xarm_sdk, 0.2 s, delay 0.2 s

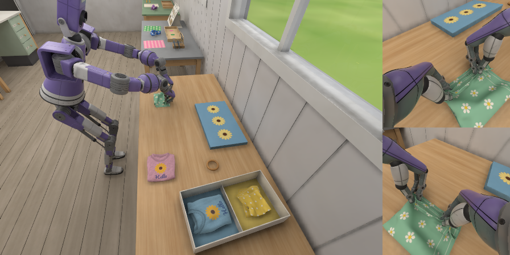R 585 -68 32, -35 25 -90, 93 22 -30, 0, tips 13 43 125, 22 49 125, 3 55 126, -13 48 122. L 587 41 32, -36 -24 -90, -92 24 31, 0, tips 16 -37 125, 22 -51 126, 7 -49 126, -13 -48 121. Base. Camera 559 -1203 841, 14 70 -70, 99 -16 4
right.set_servo_cartesian([585.4, -67.8, 31.9, -161.6, -18.1, 97.7])
right.set_gripper_position(0)
right.move_thumb(12.6, 42.7, 125.0)
right.move_index(21.7, 49.2, 125.3)
right.move_middle(3.5, 54.8, 126.4)
right.move_ring(-12.6, 48.0, 121.9)
left.set_servo_cartesian([586.8, 41.3, 31.6, 161.1, -18.0, -98.7])
left.set_gripper_position(0)
left.move_thumb(16.5, -37.1, 125.4)
left.move_index(22.3, -51.3, 125.9)
left.move_middle(6.5, -48.8, 125.9)
left.move_ring(-12.7, -48.1, 121.4)
base.move(0.0, 0.0, 0.0)

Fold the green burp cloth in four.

right.set_servo_cartesian([593.5, -68.9, 32.1, -161.7, -18.1, 97.7])
right.set_gripper_position(271)
right.move_thumb(15.6, 23.7, 123.9)
right.move_index(21.1, 69.6, 124.9)
right.move_middle(4.2, 68.8, 125.1)
right.move_ring(-12.3, 66.3, 121.7)
left.set_servo_cartesian([595.3, 42.3, 32.5, 161.3, -18.1, -98.8])
left.set_gripper_position(264)
left.move_thumb(14.6, -25.1, 124.0)
left.move_index(21.2, -68.8, 125.7)
left.move_middle(3.7, -67.8, 124.9)
left.move_ring(-12.2, -65.9, 121.6)
